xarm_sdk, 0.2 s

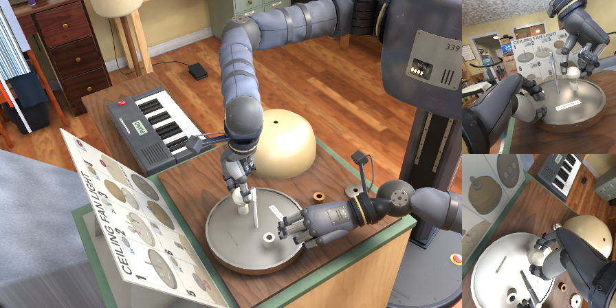R 597 -186 94, 16 37 -92, -35 -85 -40, 36, tips 15 20 124, 24 71 126, 6 71 125, -10 43 56, -22 41 51. L 588 -58 59, 31 -60 -74, -83 21 -52, 18, tips 16 -30 124, 24 -64 125, 6 -64 125, -10 -40 66, -22 -39 59. Camera 1018 266 778, -49 -55 -67, -68 73 -9
right.set_servo_cartesian([596.8, -185.9, 94.2, -156.3, -0.4, -22.7])
right.set_gripper_position(315)
right.move_thumb(14.7, 20.3, 124.4)
right.move_index(24.1, 71.0, 126.2)
right.move_middle(6.1, 70.6, 125.2)
right.move_ring(-10.1, 43.0, 56.0)
right.move_little(-21.8, 41.4, 51.1)
left.set_servo_cartesian([588.4, -58.0, 59.2, -144.8, -25.6, -121.2])
left.set_gripper_position(164)
left.move_thumb(15.7, -30.3, 123.7)
left.move_index(23.6, -63.9, 125.0)
left.move_middle(5.8, -63.7, 125.0)
left.move_ring(-10.0, -40.1, 66.1)
left.move_little(-21.6, -39.0, 59.4)

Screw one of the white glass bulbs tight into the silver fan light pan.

right.set_servo_cartesian([600.4, -185.8, 93.1, -156.0, 0.1, 3.7])
right.set_gripper_position(364)
right.move_thumb(14.3, 16.9, 124.4)
right.move_index(24.1, 74.5, 126.1)
right.move_middle(6.1, 74.1, 125.2)
right.move_ring(-10.2, 43.2, 55.8)
right.move_little(-21.4, 41.4, 51.1)
left.set_servo_cartesian([589.4, -57.6, 48.8, -145.6, -25.4, -120.6])
left.set_gripper_position(344)
left.move_thumb(8.1, -10.4, 125.0)
left.move_index(23.6, -64.1, 125.1)
left.move_middle(5.8, -63.9, 125.0)
left.move_ring(-10.1, -40.2, 66.5)
left.move_little(-21.4, -39.1, 59.8)
